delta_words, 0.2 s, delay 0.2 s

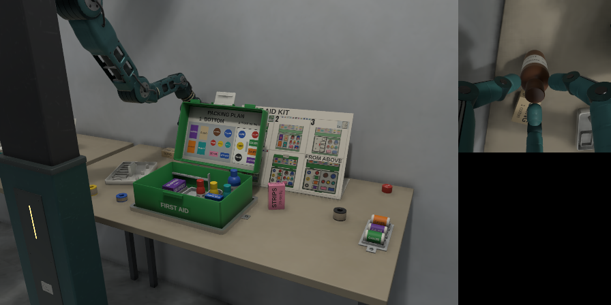R -170 471 1620, 0 100 0, -68 0 -73, 37, tips 0 -27 152, 23 13 152, -23 13 152. Base. Camera 1391, -1 33 94, 100 3 0

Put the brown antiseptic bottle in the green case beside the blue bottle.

R down 4 tipaway 0 close 4t500503500i497498500m503498500
